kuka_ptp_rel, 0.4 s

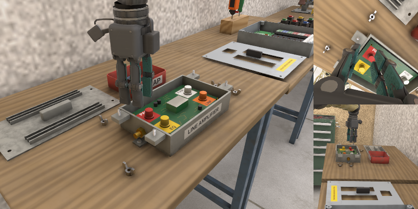R joints 127 35 62 99 -61 -81 48, 737 -117 103, -1 1 -100, 13 -99 -1, 35. Torso joints 454. Camera 466 252 352, 44 -73 -52, -86 -51 -1

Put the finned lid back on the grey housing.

PTP_REL {A1 -7.86, A2 -7.49, A3 4.90, A4 -17.93, A5 -2.27, A6 -4.78, A7 -40.00}
SET_torso({t1 -0.8})
